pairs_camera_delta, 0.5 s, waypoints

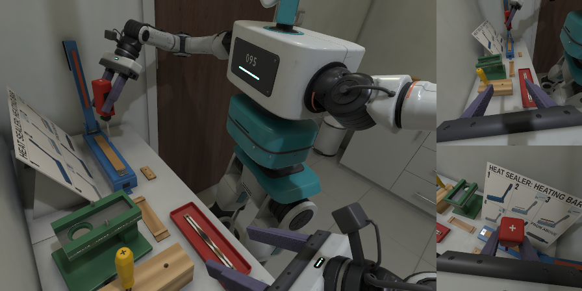R -366 -123 746, -43 90 -2, -84 -38 39, 42. L 29 174 399, -64 9 77, 71 -32 63, 90. Base. Camera 599, 12 -83 -55

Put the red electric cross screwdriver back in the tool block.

R: position x=+124 y=+87 z=-103 rotation rx=+3.4 ry=-21.9 rz=-14.7 grip=-10 | L: position x=+0 y=+0 z=+0 | base forward=+0 left=+0 turn_left=+0.0
